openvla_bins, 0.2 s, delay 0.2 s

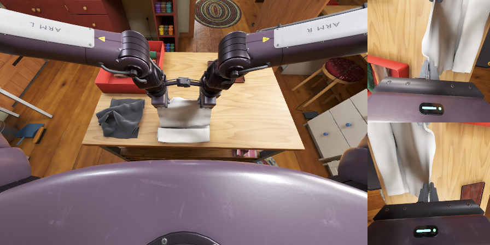R 71 -93 569, -14 17 97, 0 -99 17, 4. L -72 -95 571, 14 17 97, 0 98 -18, 3. Base. Head 0 63. Camera 603, 0 -46 -89

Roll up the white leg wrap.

129 118 149 126 129 127 9 128 118 148 126 128 128 8 128 128 128 128 128
